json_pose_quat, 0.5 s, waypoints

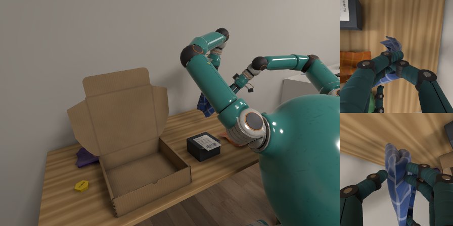R 486 64 1004, 37 58 -72, -85 53 -1, 28, tips 0 -23 146, 12 23 146, -12 22 147. L 518 159 1096, 12 31 -94, 97 15 17, 0, tips 0 -5 141, 12 3 144, -12 -8 147. Base. Camera -398 628 1362, 89 -25 -39, -30 -95 -9
{"right": {"position": [0.486, 0.064, 1.004], "rotation": [0.328, -0.449, 0.812, 0.178], "gripper": 0.028, "thumb": [0.000, -0.023, 0.146], "index": [0.012, 0.023, 0.146], "middle": [-0.012, 0.022, 0.147]}, "left": {"position": [0.518, 0.159, 1.096], "rotation": [0.055, -0.634, -0.755, -0.158], "gripper": 0.000, "thumb": [0.000, -0.005, 0.141], "index": [0.012, 0.003, 0.144], "middle": [-0.012, -0.008, 0.147]}, "base": [0.000, 0.000, 0.000]}

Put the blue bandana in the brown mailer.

{"right": {"gripper": 0.011, "thumb": [0.000, -0.013, 0.146], "index": [0.012, 0.016, 0.146], "middle": [-0.012, 0.012, 0.147]}, "left": {"thumb": [0.000, -0.024, 0.128], "index": [0.012, 0.020, 0.134], "middle": [-0.012, 0.013, 0.135]}}
